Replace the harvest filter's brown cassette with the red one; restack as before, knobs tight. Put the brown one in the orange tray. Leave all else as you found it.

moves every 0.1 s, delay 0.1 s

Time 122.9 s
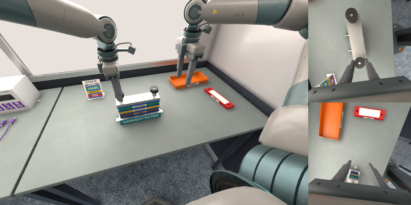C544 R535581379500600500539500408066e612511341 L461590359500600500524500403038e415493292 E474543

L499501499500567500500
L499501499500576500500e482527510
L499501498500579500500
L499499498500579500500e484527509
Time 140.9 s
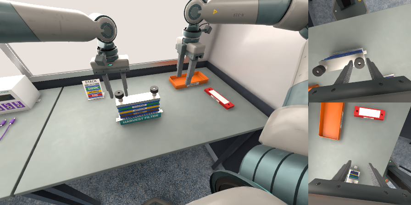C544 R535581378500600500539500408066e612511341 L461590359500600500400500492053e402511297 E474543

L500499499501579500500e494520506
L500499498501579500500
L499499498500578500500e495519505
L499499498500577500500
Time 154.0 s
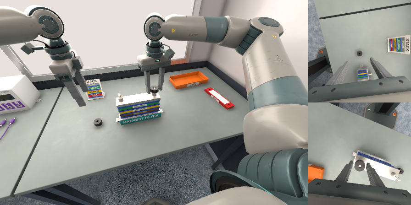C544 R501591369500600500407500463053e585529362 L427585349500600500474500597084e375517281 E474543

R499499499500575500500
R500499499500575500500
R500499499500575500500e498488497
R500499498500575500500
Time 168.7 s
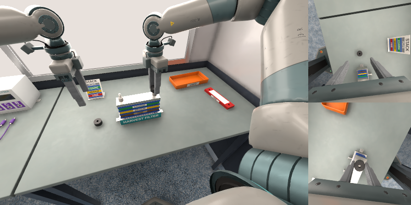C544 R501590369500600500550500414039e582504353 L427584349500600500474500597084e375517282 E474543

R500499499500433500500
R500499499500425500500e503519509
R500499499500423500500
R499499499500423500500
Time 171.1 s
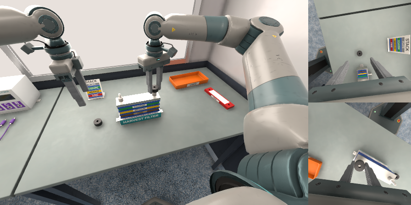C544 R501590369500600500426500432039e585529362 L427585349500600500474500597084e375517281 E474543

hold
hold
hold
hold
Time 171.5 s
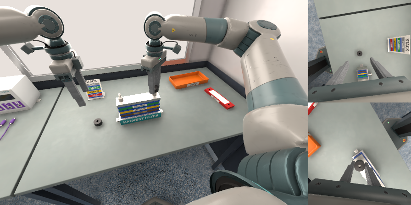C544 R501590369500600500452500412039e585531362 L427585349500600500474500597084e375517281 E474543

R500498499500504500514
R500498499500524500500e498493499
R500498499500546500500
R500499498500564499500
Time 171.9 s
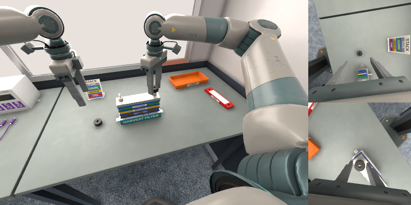C544 R501590370500600500442500419053e585531362 L427585349500600500474500597084e375517281 E474543

R500500498500571499500e498490498
R499499498500574500500
R499499499500575500500
R499499498500575500500e500489497
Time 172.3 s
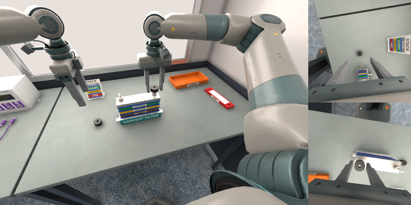C544 R501590369500600500400500494053e585527361 L427585349500600500474500597084e375517281 E474543

R500499499500575500500
R500499499500575500500
R500499499500575500500e498489497
R500499498500576500500
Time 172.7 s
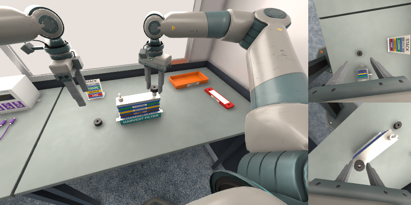C544 R501590369500600499422500563053e585524360 L427585349500600500474500597084e375517281 E474543

R500498498500576500500
R499499498500575500500e497488497
R500499499500575500500
R499499499501575500500
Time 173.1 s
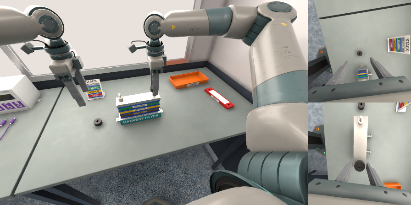C544 R501590369500600499496501600053e585520359 L427585349500600500474500597084e375517281 E474543

R500499499501575500500e497487496
R500499499500575500500
R500499499500575500500e496485495
R500499499500576500500
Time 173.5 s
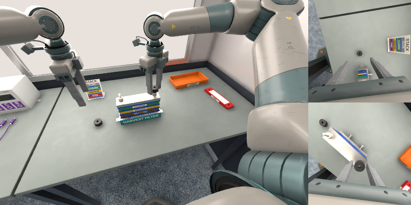C544 R501590369500600500572500570053e585516357 L427585349500600500474500597084e375517281 E474543

R500499499500577500500
R500499498500578500500e494484494
R500499498500578500500
R500499498500578499500
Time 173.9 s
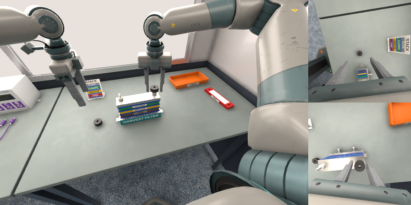C544 R501590369500600500598500480053e584509355 L427584349500600500474500597084e375517281 E474543

R500498499500579499500e491481493
R499499499500574500500
R500499499500554500500
R500499499500526500476
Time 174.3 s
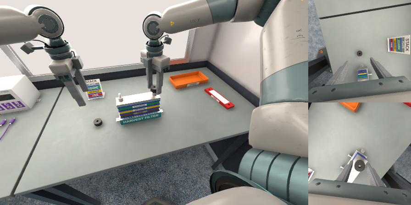C544 R501590369500600500553500415053e583503352 L427584349500600500474500597084e375517281 E474543

R500499499500487500500
R500498499500455500500e500511506
R499498499500433500500
R499498499501424500500
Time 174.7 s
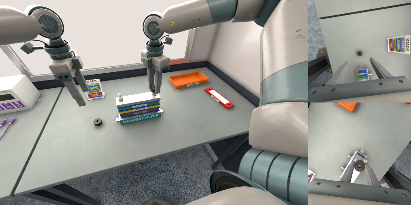C544 R501590369500600500576500435038e583506353 L427584349500600500474500597084e375517281 E474543

R499498499500422500500e503518509
R499497499500423500500
R499497499500424500500
R499497499500424500500e502516507
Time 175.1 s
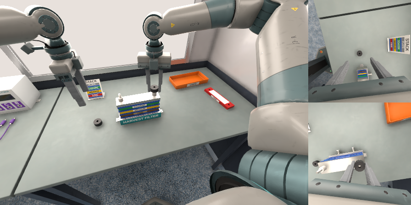C544 R501590369500600500599500516038e584512356 L427585349500600500474500597084e375517281 E474543

R499497499500424501500
R499497499500424500500e499514506
R499497499500424500500
R499497499500424500500e500513505
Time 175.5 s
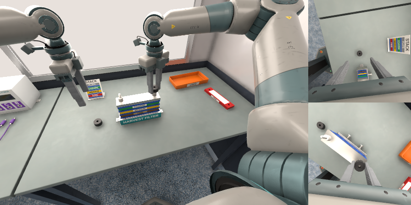C544 R501590369500600500553500585038e585517358 L427585349500600500474500597084e375517281 E474543

R499496499500424500500
R499496499500425500500
R499496499500425500500e499512505
R499496499500424500500e499510504
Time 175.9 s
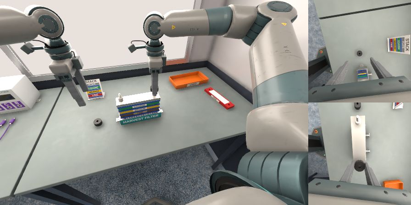C544 R501590369500600500471500596038e585521359 L427584349500600500474500597084e375517281 E474543

R499496499500424500500e498510504
R499496499500424500500e498511504
R499496499500424500500e497513505
R499496499500424500500e497510504
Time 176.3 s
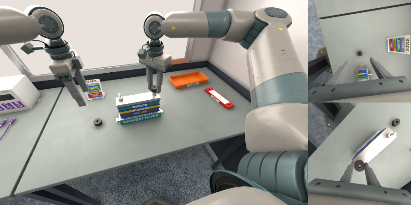C544 R501590369500600500414500551038e586523360 L427585349500600500474500597084e375517281 E474543

R499495499500424500500
R499495499500424500500
R500498498500424499500
R500500499500425499500e497511504
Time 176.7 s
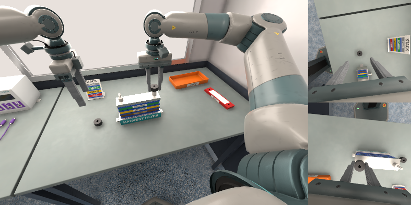C544 R501589369500600500405500469038e585527361 L427584349500600500474500597084e375517281 E474543

R500499499500430500500
R500499499500450500500
hold
hold
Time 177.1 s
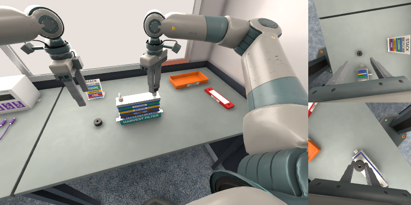C544 R501589369500600500450500413038e585530362 L427584349500600500474500597084e375517281 E474543

hold
hold
R500497498 L501499499
R500489498 L509499501
R501481499500502500500 L520499504
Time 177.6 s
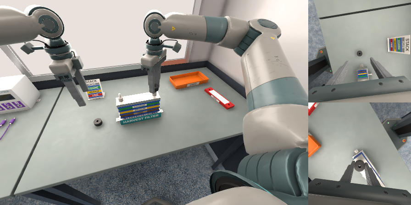C544 R501589369500600500452500412038e585530362 L427584349500600500474500597084e376517282 E474543

R510477502500511500500 L538499509
R523479505500522500500e517490491 L553499513e537497530
R540485509500538500500e533494486 L565499516e547496534
R553493513500551500500e544500482 L571499518e553497535
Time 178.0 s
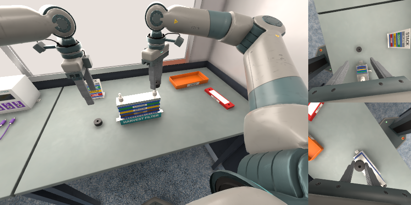C544 R505582371500600500440500420038e590527360 L440585353500600500474500597084e386516290 E474543

R560499514500560500500e549506479 L573499518e557499535
R560504514500564500500e548509478 L572499518e560501533
R553512512500565499500e542512480 L571501517e561503530
R544521510500565499500e534514483 L567505516e560507527
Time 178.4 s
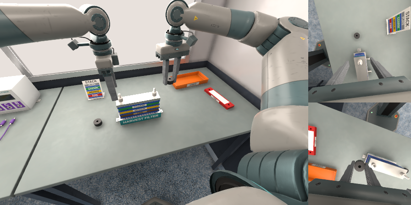C544 R523583376499600500404499474038e606530352 L463585359499600500474500597084e404515301 E474543

R532532507500565499500e526516487 L554519513e547514523
R522541505500565499500 L537534509e532522519
R512550502500565499500 L519546504e514528514
R505557500501565500500 L508552501e505530511
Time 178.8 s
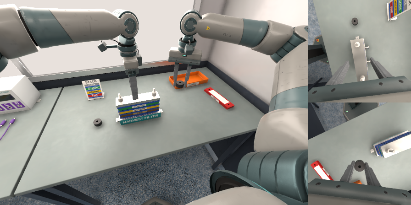C544 R533591378500600499407500537038e612534349 L478590364499600500474500597084e415518306 E474543

R501560499501564500500 L502554499e500531509
R500561499501560500500 L501553498e500532509
R500558499500544500500 L500544498e500526507
R500555498 L500534499
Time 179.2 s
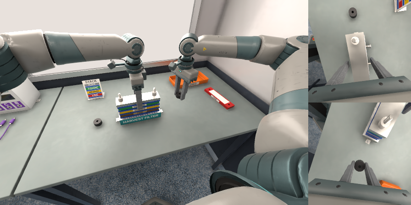C544 R535610379500600500454501589038e614540349 L481607364499600500474500597084e416527309 E474543

R500545498 L499521499
R500534498501503501500 L499510498500500500460
R500521498 L499503498500500500460
R500510498501501501526 L500500498500500500460
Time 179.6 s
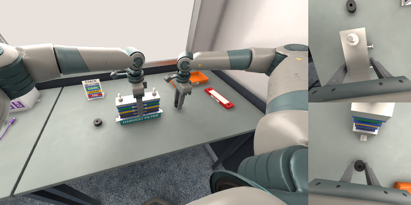C544 R535628378500600499474501597038e614546350 L481616364500600500474500597059e416533310 E474543

L500500499500500500490
R499500499500500500500 L500500499500500500490
L500500499500500500490
hold
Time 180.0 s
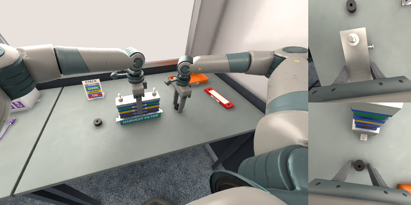C544 R535630379500600500475500597064e614547350 L481616364500600500474500597059e416533311 E474543

hold
L499490499
L499479499
R500498499 L499464499
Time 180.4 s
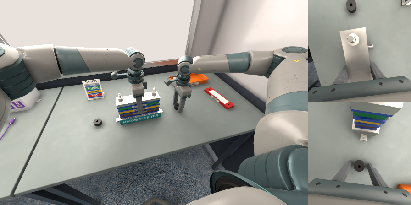C544 R535630378500600499474500597064e614547350 L481616364500600499474501597059e416533310 E474543

L500450499501500500500
L500443499e504472494
R500497498 L500436499e505471493
R500491499 L500438499e506472493
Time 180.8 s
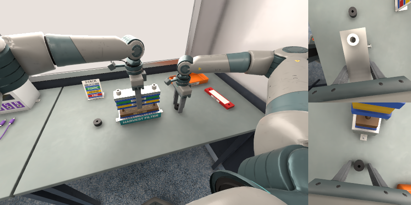C544 R535630378500600500474500597064e614547350 L481604364499600500474500597059e416527309 E474543

R500482499 L500441499e507474493
R500467498 L500450498e507478494
R500454498500500500506 L499459498e506482495
R499439498 L492471496e498488495
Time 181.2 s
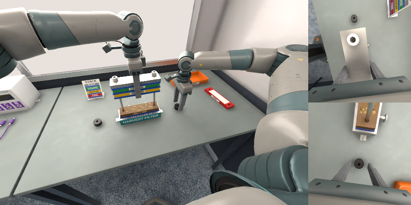C544 R535623378500600500474500597064e614545349 L481588364500600500474500597059e417519306 E474543

R498428498500500500505 L483482493e489493494
R495422497 L468489490e474496490
R488422495500500499503 L456492487e463498486
R472431490 L445493484e455499482
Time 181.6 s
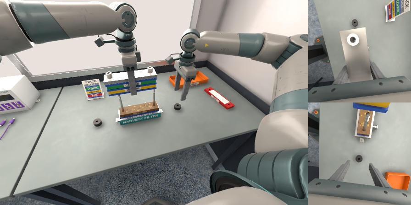C544 R534601378499600500475500597078e614538348 L475584362499600500474500597059e413516304 E474543

R455444486 L440493482e452499478
R439464482 L438494481e451500475
R429480479 L437493481e453500473
R424492478 L437493481e454502472
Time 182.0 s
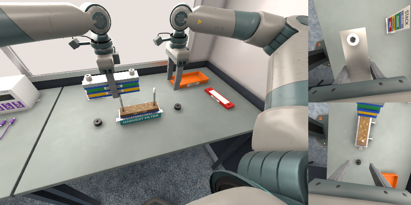C544 R520584375500600499475501597078e604527352 L456584357500600500474500597059e398516297 E474543

R423497476 L437493481e456502470
R424498477 L437493481e457503469
R428499478 L437493481e460503468
R441499481 L441493482e464504469
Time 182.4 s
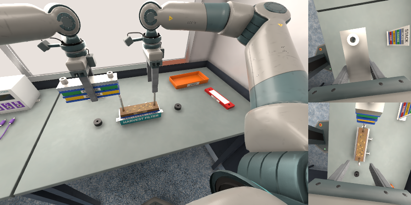C544 R493583367501600499474501597078e577519361 L433584351500600500474500597059e379517284 E474543

R456499486 L447493483e469505472
R475499491 L460493487e477504478
L472493490e485502485
L485493494e493501493
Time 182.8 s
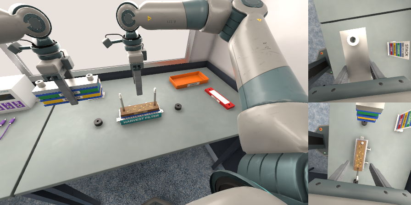C544 R482583364501600499475501597078e568518362 L419584347500600500474500597059e372518277 E474543

Le498500498
hold
hold
hold
hold
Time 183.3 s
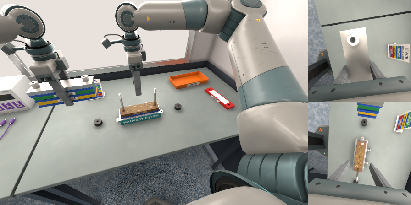C544 R481584364500600499474501597078e567518362 L416584346500600500474500597059e369519275 E474543

hold
R502498498 L502492499
hold
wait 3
R501510498
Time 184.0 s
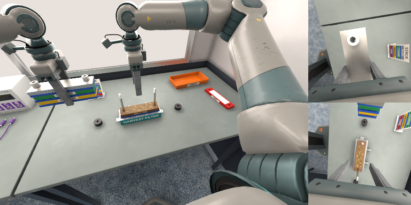C544 R482583364500600499474501597078e567518362 L416584346500600500474500597059e369518275 E474543

R501523498
R501542498e499521507
R501557499e498528509 Le502499501
R501565499
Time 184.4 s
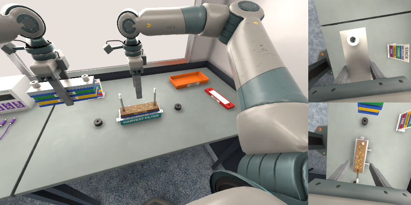C544 R482592364500600499475501597078e567523364 L416584346500600500474500597059e369518275 E474543

R501567498
R501556498
R501542498
R501524498
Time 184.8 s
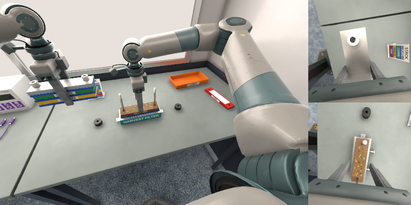C544 R482613363501600499474501597078e566533367 L416584346500600500474500597059e369518275 E474543

R501512498
hold
hold
hold
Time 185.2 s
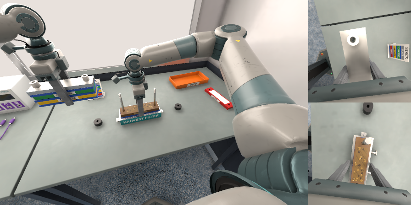C544 R482617363500600499474501597078e566535367 L416584346500600500474500597059e369518275 E474543

R501498499501500500466
hold
hold
hold
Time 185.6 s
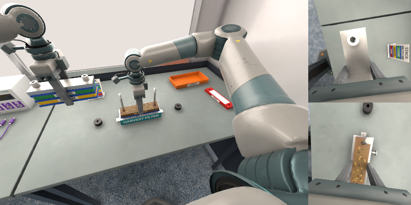C544 R482617363500600500474500597053e566535367 L416584346500600500474500597059e369518275 E474543

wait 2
R500488498
R500475498
R500457498e501477495
R501445499e502471493
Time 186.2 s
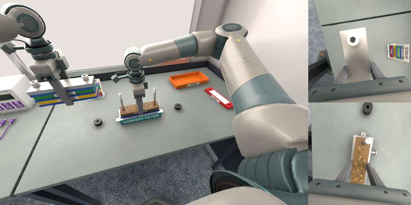C544 R482615363500600500474500597053e566534367 L416584346500600500474500597059e369518275 E474543

R501436499e502468492
R501434498e501469491
R500438498e499473492
R502445499e499476492
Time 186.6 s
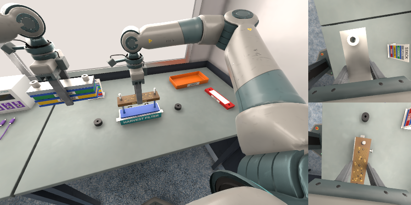C544 R482597364500600500475500597053e567524364 L416584346500600500474500597059e369518275 E474543

R509459507e506485494
R519472517e515495496
R533485532500499500500e527505497
R545494543e535511497
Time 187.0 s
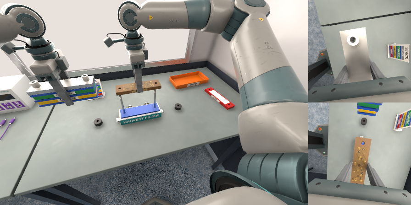C544 R484582366500600500474500597053e570517362 L416584346500600500474500597059e370518275 E474543

R553498551500499500500e538514496
R555500553500499500500e537515495 L501493498
R556500553e533515495
R556500553501499500500e528514495
